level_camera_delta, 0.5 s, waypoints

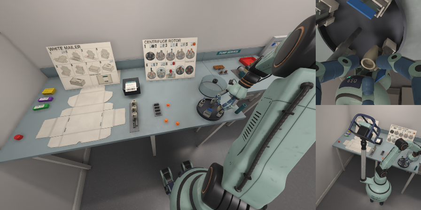R 388 507 378, -31 94 -16, 78 15 -61, 28, tips 0 -23 146, 18 10 145, -20 11 146. Base. Head -17 53. Camera 1477, 0 80 60, 100 0 0

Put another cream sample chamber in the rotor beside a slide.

R450420490500458501503t500499501i502501501m500500500 B500500500
